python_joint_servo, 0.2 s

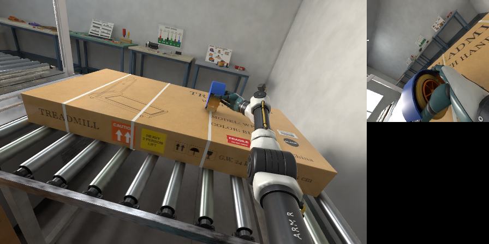R joints 92 58 28 79 -50 33, 652 -732 152, 87 49 -3, 48 -87 -9, 96, tips 17 -20 119, 24 113 118, 6 116 118, -11 122 113, -28 112 97. Torso joints 130. Base. Head -42 16. Camera 208 -68 383, 61 -64 -47, -64 -74 19
arm.servo_j([1.605, 1.010, 0.492, 1.382, -0.872, 0.580])
arm.gripper.move(0.096)
arm.move_thumb(0.017, -0.020, 0.119)
arm.move_index(0.024, 0.113, 0.118)
arm.move_middle(0.006, 0.116, 0.118)
arm.move_ring(-0.011, 0.122, 0.113)
arm.move_little(-0.028, 0.112, 0.097)
torso.move(0.130)
base.move(0.000, 0.000, 0.000)
head.move(-0.734, 0.280)

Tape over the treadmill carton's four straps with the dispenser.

arm.servo_j([1.627, 1.001, 0.457, 1.359, -0.883, 0.593])
arm.move_thumb(0.020, 0.009, 0.126)
arm.move_index(0.020, 0.094, 0.123)
arm.move_middle(0.004, 0.104, 0.120)
arm.move_ring(-0.012, 0.113, 0.117)
base.move(-0.030, 0.037, 0.000)
head.move(-0.736, 0.280)
